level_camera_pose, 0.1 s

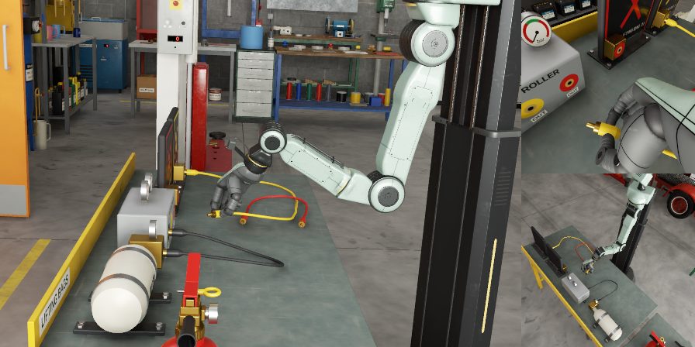R -82 585 1759, -26 87 -43, -43 29 85, 4, tips 22 39 128, 26 70 130, 8 53 76, -13 50 69. Base. Camera 632, 1 25 97, 100 -5 0
R479646690474587457457529585004t500500500i500500500m500500500r500500500 B500500500

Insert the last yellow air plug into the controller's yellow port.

R474645682473582449475545586000t503516492i502485491r500502499
